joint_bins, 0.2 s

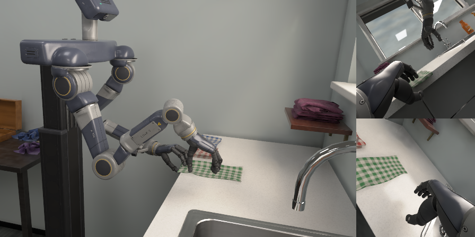R joints 6 32 -7 98 18 -95 -16, 536 -152 1002, 0 1 -100, 91 42 0, 65, tips 15 7 124, 21 87 126, 4 86 125, -12 87 122, -28 89 109. L joints 19 -32 -24 102 122 -21 -138, 418 41 911, 73 -27 -63, -59 21 -78, 38, tips 15 -20 124, 21 -73 125, 4 -73 125, -13 -74 121, -28 -76 109. Torso joints 646. Base. Camera 688 -1157 1442, -23 94 -25, 97 25 5

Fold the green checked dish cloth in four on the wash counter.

128 128 128 128 128 128 128 172 128 128 128 128 128 128 128 128 128 128 128 128 128 128 128 128 130 128 127 127 129 129 102 128 128 128 128 128 128 128 128 128 128 128 128 128 128 128 128 128 128 128
